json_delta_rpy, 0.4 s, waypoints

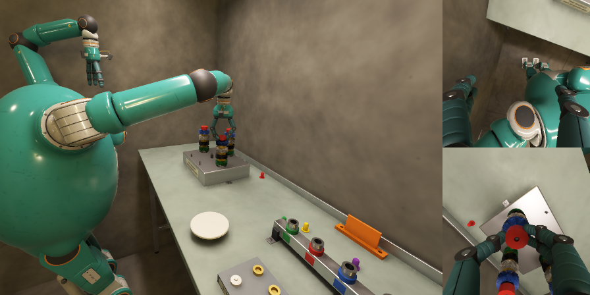R 568 -177 215, 0 0 -100, -69 73 0, 26, tips 0 -23 145, 12 19 146, -12 22 146. L 189 266 427, 0 0 -100, 0 -100 0, 126, tips 0 75 145, 12 -74 147, -12 -74 147. Base. Camera -78 -863 489, 65 69 -33, 74 -67 3

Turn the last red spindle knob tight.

{"right": {"position": {"x": 1.4, "y": -0.1, "z": 1.1}, "rotation": {"roll": 0.5, "pitch": 0.2, "yaw": -47.9}, "grip": 0.09, "thumb": {"thumb_x": 0.0, "thumb_y": 18.1, "thumb_z": -7.0}, "index": {"index_x": 0.0, "index_y": -14.3, "index_z": -5.5}, "middle": {"middle_x": 0.0, "middle_y": -17.8, "middle_z": -5.7}}, "left": {"position": {"x": 0.2, "y": 0.2, "z": 0.3}, "rotation": {"roll": -0.1, "pitch": -0.1, "yaw": 0.0}}, "base": {"forward": 0.0, "left": -0.1, "turn_left": 0.0}}
